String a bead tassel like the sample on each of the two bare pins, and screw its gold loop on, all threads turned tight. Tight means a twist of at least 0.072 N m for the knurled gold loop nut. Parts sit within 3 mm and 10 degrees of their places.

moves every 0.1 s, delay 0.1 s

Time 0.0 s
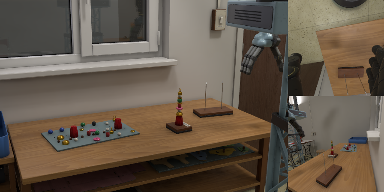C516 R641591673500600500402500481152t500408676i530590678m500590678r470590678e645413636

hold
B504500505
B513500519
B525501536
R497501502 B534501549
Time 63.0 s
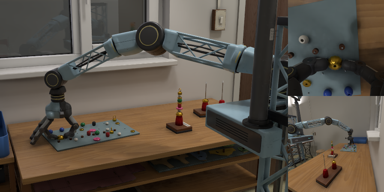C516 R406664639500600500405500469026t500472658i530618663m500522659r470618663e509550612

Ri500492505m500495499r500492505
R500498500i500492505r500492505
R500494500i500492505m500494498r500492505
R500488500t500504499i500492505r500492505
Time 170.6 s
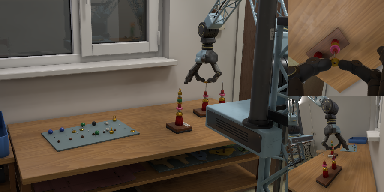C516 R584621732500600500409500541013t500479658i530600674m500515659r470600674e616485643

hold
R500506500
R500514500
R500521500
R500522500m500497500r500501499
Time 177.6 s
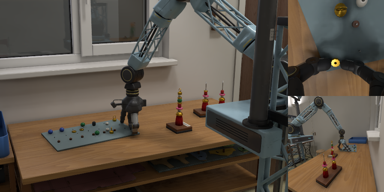C516 R488664661500600500479500598017t500478658i530624657m500518660r470625656e543501623

Rt500499500m500499500
Rt500501499i500498502m500497498r500497503
Rt500501498i500494505m500496497r500493506
Ri500493506r500493506
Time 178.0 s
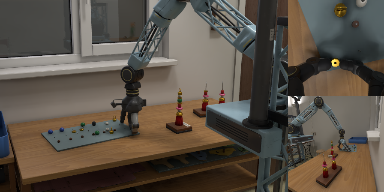C516 R488664661500600500479500598015t500479658i530623658m500517660r470624658e543501623

Rt500503499i500492506m500496499r500492506
Ri500492506r500492506
Rr500492506
Rt500503499i500492506m500496499r500492505
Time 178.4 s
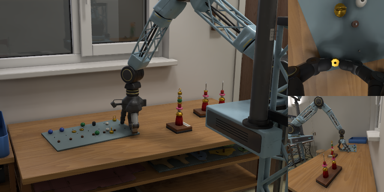C516 R487663661500600500479500598013t500479658i530618662m500516659r470614665e543501623

Rr500492505
R500498499t500504499i500492505r500494504
R500493499i500492505r500493504
R501483500i500492505m500495498
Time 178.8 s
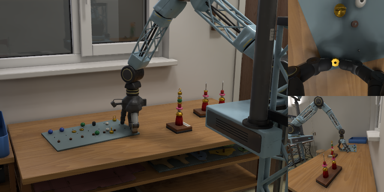C516 R487663661500600501479499598013t500480658i530613666m500516660r470606671e543501622

R502473501i500493505r500497501
R506464505500497500500i500494504r500498501
R515459510500494500500i500493504
R523458516500493500500
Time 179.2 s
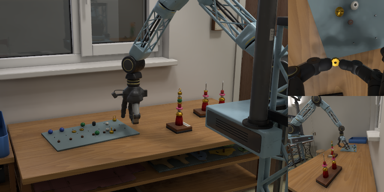C516 R489650662500600501475499597013t500480658i530605671m500516660r470601673e548494620

R529459519499493500500
R531461520499493499500
R532462522500493499500
R532462522500492500500
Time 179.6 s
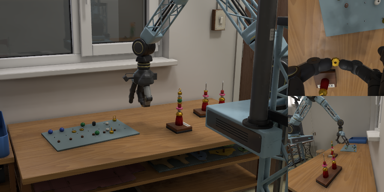C516 R502632670500600500465500594013t500480658i530601673m500516660r470600674e563482619

R533462522499492500500
R535464523499493500500
R535467524500493499500
R537470525500492499500
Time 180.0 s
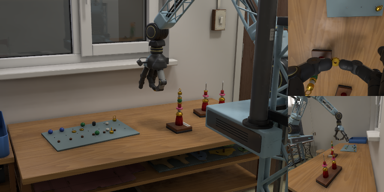C516 R517616680499600500454500589013t500480658i530601673m500516660r470600674e578474617

R539473527500492500500
R542477528500493500500
R543482528500493499500
R543486529500493499500
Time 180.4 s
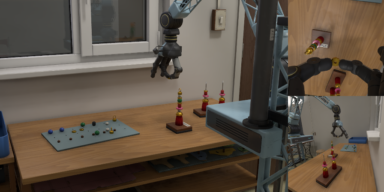C516 R535605692499600500444499583013t500480658i530601673m500516660r470600674e590469616

R544490530500492500500
R546494530500492500500e523501511
R546498530500493500500e522503513
R546500530500493499500e520505513
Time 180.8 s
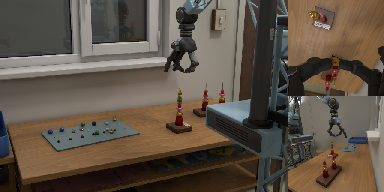C516 R555601704499600500435500576013t500480658i530601673m500516660r470600674e600469619

R545500530500493499500
R545499530500493500500
R545500530501493500500
R546501530501492500500
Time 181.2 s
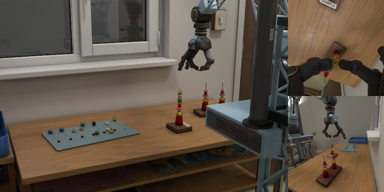C516 R575601718500600500427500568013t500480658i530601673m500516660r470600674e609471625

R545500530500492500500
R546502530500493500500
R546503530501493499500
R541508526501493499500
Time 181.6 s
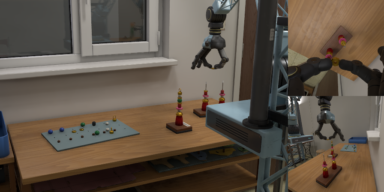C516 R595601731499600499419500559013t500480658i530601673m500516660r470600674e618476632

R533515522501494500500
R523519516500495500500
R512518508
R504512502501498499500
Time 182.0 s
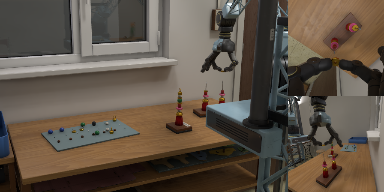C516 R608608739499600499414500551013t500480658i530601673m500516660r470600674e625482640

R501506500
hold
hold
hold
R500506499
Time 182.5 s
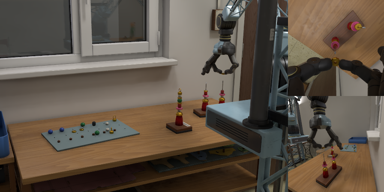C516 R609610739500600500414500550013t500480658i530601673m500516660r470600674e625483641

R500513499
R500516499
R500514498
R500511498
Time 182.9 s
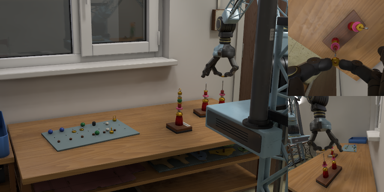C516 R609615739500600500414500550013t500480658i530601673m500516660r470600674e625485643

R500508499
R500506501
R500505501
R500504501
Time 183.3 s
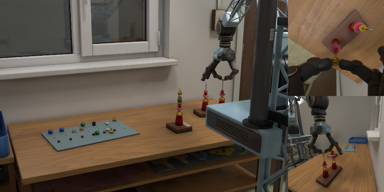C516 R609619739500600500414500550013t500480658i530601673m500516660r470600674e625486644

R500504500
hold
hold
hold
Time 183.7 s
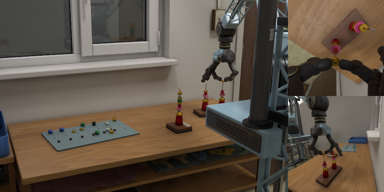C516 R609621739500600500414500550013t500480658i530601673m500516660r470600674e625487645

R500506500
R500514500
R500521500
R500523500t500502499m500496498
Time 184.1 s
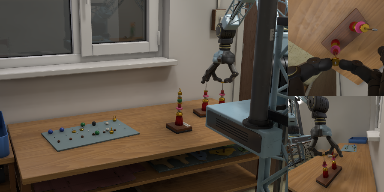C516 R609623739500600500414500550013t500480658i530601673m500516660r470600674e625488646

R500519500t500501499m500499499
R500514500t500499500m500501500
R500507500
Rt500498500m500501500
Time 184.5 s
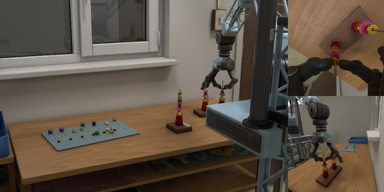C516 R609632739500600500414500550013t500480658i530601673m500516660r470600674e625492650

Rt500496500i500511494m500505500r500511494
Ri500517489m500505500r500516490
Ri500518488r500516489
Ri500513490r500513490
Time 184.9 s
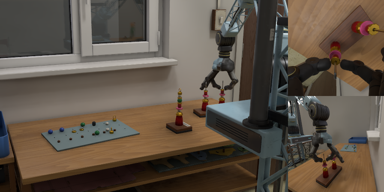C516 R609632739500600500414500550020t500477658i530610668m500520660r470609669e625492650

R500498499i500508494r500510492
R500491500i500505496
R500482500t500499500m500501500
R500471500t500496500m500505500r500502498
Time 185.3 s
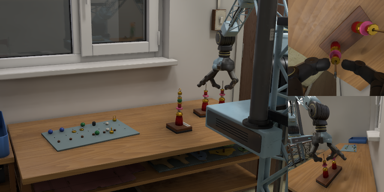C516 R609631739500600500414500550023t500476658i530624658m500522660r470623659e625491649

R500465500t500495500m500505500
R497467499
R492474497m500502500
R481483494
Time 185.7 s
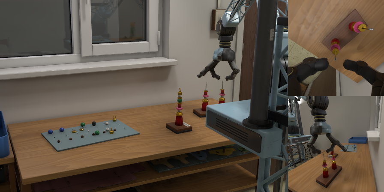C516 R608617739500600501414500550031t500472658i530625657m500526660r470624657e625485643

R470490490500499500500
R459498486
R453503484499499500500
R450507483499499500500
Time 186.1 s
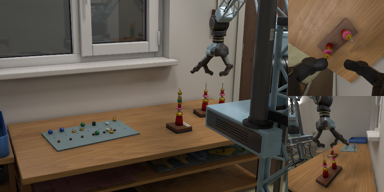C516 R596612735500600501413500550033t500471658i530624657m500527660r470625657e619482640

R450509483500499500500
R450509483500499500500
R450510484500498501500
R450510484
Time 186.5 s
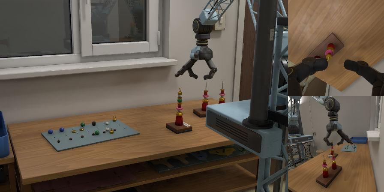C516 R574616728501600500412500548033t500471658i530624657m500527660r470625657e609482639

R450509483500499500500
R449509483500499500500
R450510483500499500500
R451509483500499500500
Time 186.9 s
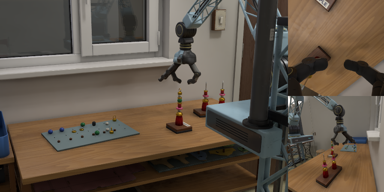C516 R552620721500600500411500547033t500471658i530624657m500527660r470625657e598484639

R450509483500498501500e478508502
R450510483e477510503
R451510484500499500500e474511501
R449509483500499500500
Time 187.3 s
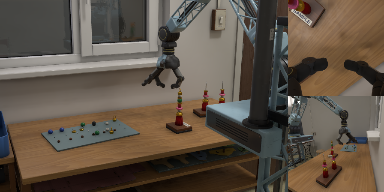C516 R530624714500600500411500545033t500471658i530624657m500527660r470625657e587488640

R449509483500498501500
R451509483
R451510483
R450510483500499500500
